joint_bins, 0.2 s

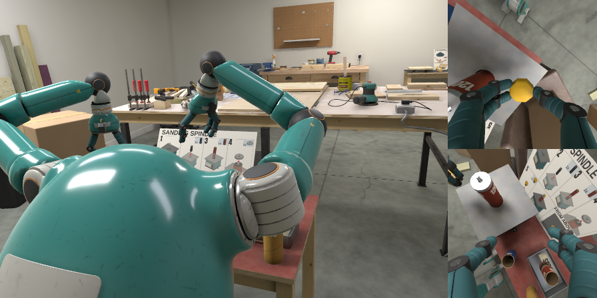R joints 124 34 -44 95 87 -98 114, 485 99 1024, 21 40 -89, 90 -44 1, 84, tips 0 -51 145, 12 50 147, -12 50 147. L joints 27 111 30 117 -63 102 166, 385 360 959, 1 1 -100, -55 83 0, 32, tips 0 25 145, 12 -24 146, -12 -25 147. Torso joints 324. Base. Camera -422 -381 1279, 88 38 -29, 38 -92 -6

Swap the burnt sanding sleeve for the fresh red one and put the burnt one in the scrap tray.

128 128 128 128 128 128 128 170 128 128 128 128 128 128 128 128 128 132 148 132 109 145 133 124 35 128 127 127 128 128 128 128 129 127 128 128 128 128
